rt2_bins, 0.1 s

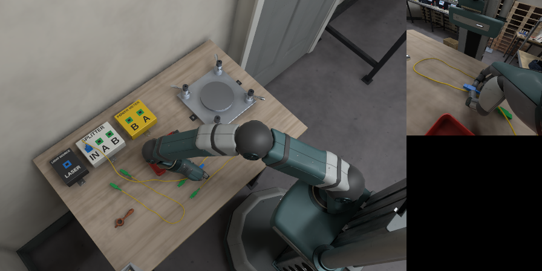R 433 216 8, 3 -44 -90, -100 -7 0, 1, tips 18 34 106, 20 56 108, 7 44 69. Base. Camera 177 547 1199, 26 -33 -91, -70 -72 6

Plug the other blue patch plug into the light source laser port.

0 128 128 137 128 128 128 255 128 128 128 128 127 127 128 128 127 128 128 128
